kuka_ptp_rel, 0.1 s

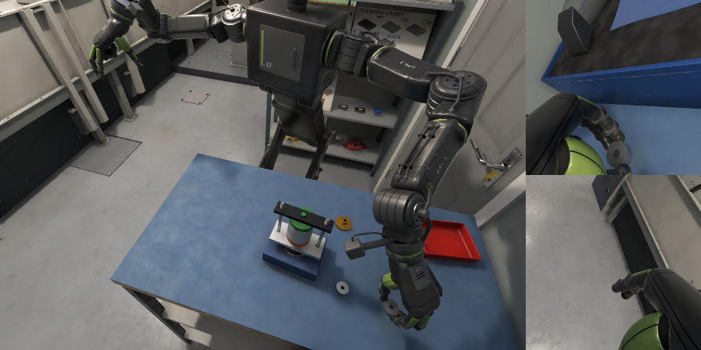R joints 63 68 -29 118 62 -108 54, 438 -375 271, -1 0 -100, 92 -39 -1, 96, tips 15 -12 123, 24 105 124, 6 106 125, -10 40 66, -21 39 60. L joints 105 61 -122 70 66 -63 79, 556 562 96, -2 0 -100, -51 -86 1, 21, tips 15 -29 124, 24 -65 125, 7 -65 126, -10 -42 58, -22 -41 53. Torso joints 459. Base. Camera 829 422 639, -57 -37 -74, -57 82 2

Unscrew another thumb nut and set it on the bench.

L: PTP_REL {A1 -2.48, A2 0.20, A3 0.14, A4 -0.62, A5 -0.35, A6 4.03, A7 -1.92}
L: GRIP(6.4)
L: SET_thumb({thumb_x -0.8, thumb_y 4.0, thumb_z 2.5})
L: SET_index({index_x 0.2, index_y -2.0, index_z 1.1})
L: SET_middle({middle_x -0.3, middle_y -1.9, middle_z 1.0})
